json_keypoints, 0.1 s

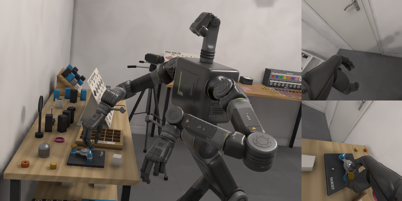R 453 -117 67, -1 -1 -100, 88 48 -1, 27, tips 14 25 124, 23 67 125, 5 67 125, -10 42 56, -22 42 51. L 358 322 133, 0 0 -100, -81 -59 0, 45, tips 15 -17 124, 24 -77 126, 7 -76 126, -10 -40 66, -22 -39 60. Base. Camera 833 1213 690, -42 -87 -27, -91 40 14
{"right": {"points": [454.0, -115.5, 186.7, 432.8, -127.8, 66.9, 473.8, -105.4, 66.4], "thumb": [14.2, 25.3, 124.1], "index": [23.1, 67.4, 124.8], "middle": [5.4, 66.6, 125.2], "ring": [-10.1, 42.3, 56.1], "little": [-21.9, 41.6, 51.2]}, "left": {"points": [357.9, 322.2, 253.4, 331.6, 303.0, 133.4, 384.0, 341.3, 133.4], "thumb": [14.9, -16.7, 124.1], "index": [24.0, -76.7, 125.5], "middle": [6.7, -76.4, 125.6], "ring": [-10.1, -40.5, 66.4], "little": [-21.6, -38.6, 59.8]}, "base": [0.0, 0.0, 0.000]}

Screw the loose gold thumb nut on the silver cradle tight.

{"right": {"points": [454.5, -117.0, 187.0, 439.4, -136.2, 67.1, 469.1, -98.6, 66.9], "thumb": [14.3, 24.5, 124.1], "index": [23.2, 66.8, 124.8], "middle": [5.4, 68.6, 125.2], "ring": [-10.1, 42.3, 59.1], "little": [-21.2, 40.7, 52.0]}, "left": {"points": [358.1, 322.3, 253.4, 331.7, 302.9, 133.5, 384.2, 341.4, 133.3], "thumb": [15.0, -16.8, 124.1], "index": [24.0, -76.2, 124.8], "middle": [6.7, -76.4, 125.0], "ring": [-10.2, -40.6, 66.5], "little": [-21.3, -38.6, 59.8]}, "base": [0.0, -0.1, 0.000]}
